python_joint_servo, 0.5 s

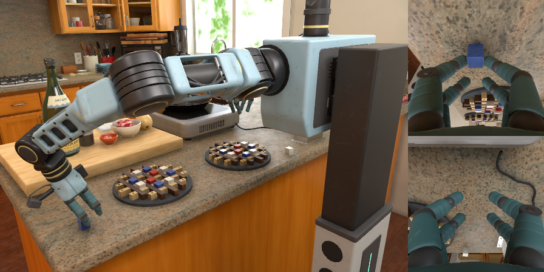R joints 102 43 -111 86 -80 78 -52, 534 -233 120, -1 0 -100, 3 -100 0, 34, tips 19 -25 131, 19 25 131, -19 25 131, -19 -25 131. L joints 55 100 -85 81 -57 71 -29, 301 555 36, 1 -37 -93, 100 2 0, 20, tips 18 17 131, 19 -19 132, -19 -16 131, -19 17 131. Torso joints 792. Base. Camera -426 784 469, 73 -61 -32, -65 -76 -2
right.servo_j([1.776, 0.752, -1.939, 1.493, -1.398, 1.361, -0.903])
right.gripper.move(0.034)
right.move_thumb(0.019, -0.025, 0.131)
right.move_index(0.019, 0.025, 0.131)
right.move_middle(-0.019, 0.025, 0.131)
right.move_ring(-0.019, -0.025, 0.131)
left.servo_j([0.967, 1.746, -1.490, 1.415, -0.994, 1.241, -0.509])
left.gripper.move(0.020)
left.move_thumb(0.018, 0.017, 0.131)
left.move_index(0.019, -0.019, 0.132)
left.move_middle(-0.019, -0.016, 0.131)
left.move_ring(-0.019, 0.017, 0.131)
torso.move(0.792)
base.move(0.000, 0.000, 0.000)

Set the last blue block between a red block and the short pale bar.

right.move_middle(-0.019, 0.024, 0.130)
left.servo_j([0.980, 1.786, -1.447, 1.476, -1.022, 1.276, -0.473])
left.gripper.move(0.002)
left.move_thumb(0.018, 0.005, 0.126)
left.move_index(0.019, 0.000, 0.124)
left.move_middle(-0.019, -0.001, 0.125)
left.move_ring(-0.019, 0.002, 0.126)
